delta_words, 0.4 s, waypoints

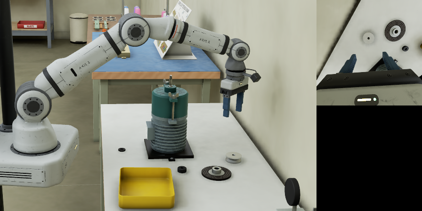R 285 621 1785, 0 100 1, -65 0 -76, 72. Base. Camera 1531, 1 32 95, 100 -3 0

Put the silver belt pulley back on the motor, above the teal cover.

R right 14 down 97 near 9 ccw 5 B500500500
